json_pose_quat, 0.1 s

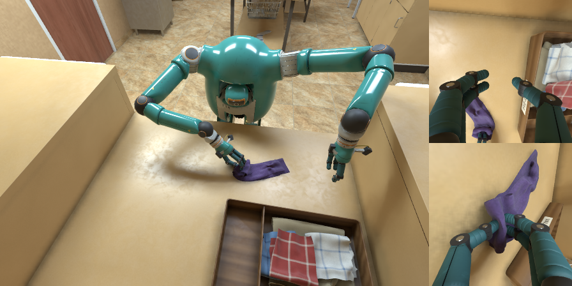R 435 69 26, 19 69 -70, 19 68 71, 5, tips 0 -10 143, 12 12 146, -12 12 146. L 491 418 162, 13 7 -99, 99 -1 13, 39, tips 0 29 146, 12 -28 147, -12 -28 147. Base. Camera 1010 120 878, -62 -17 -77, -22 98 -5
{"right": {"position": [0.435, 0.069, 0.026], "rotation": [0.051, 0.126, 0.914, 0.383], "gripper": 0.005, "thumb": [0.000, -0.010, 0.143], "index": [0.012, 0.012, 0.146], "middle": [-0.012, 0.012, 0.146]}, "left": {"position": [0.491, 0.418, 0.162], "rotation": [0.020, 0.706, 0.705, 0.069], "gripper": 0.039, "thumb": [0.000, 0.029, 0.146], "index": [0.012, -0.028, 0.147], "middle": [-0.012, -0.028, 0.147]}, "base": [0.000, 0.000, 0.000]}

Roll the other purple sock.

{"right": {"position": [0.435, 0.071, 0.030], "rotation": [0.041, 0.118, 0.926, 0.357], "gripper": 0.000, "thumb": [0.000, 0.007, 0.134], "index": [0.012, -0.004, 0.139], "middle": [-0.012, -0.004, 0.139]}, "left": {"position": [0.491, 0.419, 0.162], "gripper": 0.040, "thumb": [0.000, 0.028, 0.146], "middle": [-0.012, -0.027, 0.147]}}
